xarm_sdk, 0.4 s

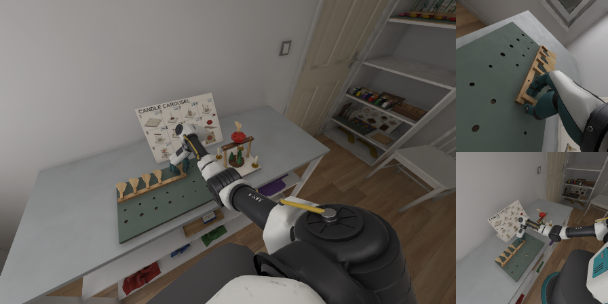R 589 -147 49, 1 4 -100, 14 99 4, 23, tips 15 28 124, 24 65 126, 7 66 125, -10 40 66, -21 39 60. Base. Head -36 45. Camera 73 -51 683, 56 -42 -72, -59 -81 2
arm.set_servo_cartesian([588.7, -146.5, 48.6, 177.6, 0.1, 172.1])
arm.set_gripper_position(205)
arm.move_thumb(14.8, 27.5, 124.3)
arm.move_index(23.7, 65.4, 125.5)
arm.move_middle(6.6, 66.1, 125.3)
arm.move_ring(-9.9, 40.3, 65.9)
arm.move_little(-21.2, 39.3, 59.6)
base.move(0.0, 0.0, 0.0)
head.move(-35.9, 44.6)

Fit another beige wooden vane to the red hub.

arm.set_servo_cartesian([588.8, -146.6, 48.8, 177.6, 0.2, 172.1])
arm.set_gripper_position(104)
arm.move_thumb(14.9, 33.4, 124.3)
arm.move_index(23.8, 58.4, 125.6)
arm.move_middle(6.6, 60.1, 125.4)
arm.move_ring(-9.9, 40.6, 65.8)
arm.move_little(-21.0, 39.2, 59.6)
base.move(-0.1, 0.0, 0.0)
